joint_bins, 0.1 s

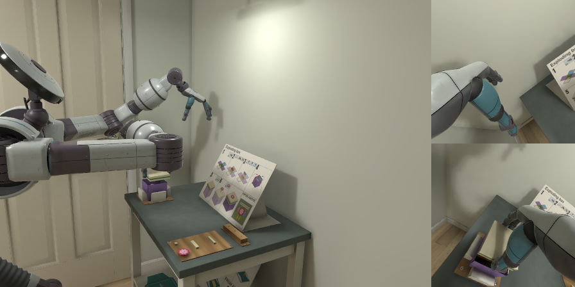R joints 122 5 -90 109 51 -93 95, 618 256 928, 3 1 -100, 99 13 3, 96, tips 21 0 153, 34 116 155, 9 117 154. L joints 116 49 -46 81 62 -93 20, 873 410 1177, 0 0 -100, -100 0 0, 119, tips 22 14 152, 30 -130 154, 6 -130 154. Torso joints 350. Base. Camera 351 -1244 1400, 35 91 -21, 93 -36 2

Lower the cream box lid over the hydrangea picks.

129 128 128 129 128 128 129 173 128 128 128 128 128 128 128 128 128 128 128 128 128 128 128 128 255 128 128 128 128 128 128 128 128 128 127 128 128 128
